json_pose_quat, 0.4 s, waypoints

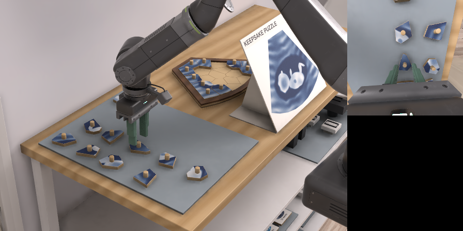R 581 232 49, 0 0 -100, -14 99 0, 37. Base. Camera -273 1090 874, 55 -64 -53, -76 -65 1
{"arm": {"position": [0.581, 0.232, 0.049], "rotation": [0.001, 0.068, -0.998, -0.001], "gripper": 0.037}, "base": [0.000, 0.000, 0.000]}

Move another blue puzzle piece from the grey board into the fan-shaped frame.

{"arm": {"position": [0.581, 0.231, 0.036]}}
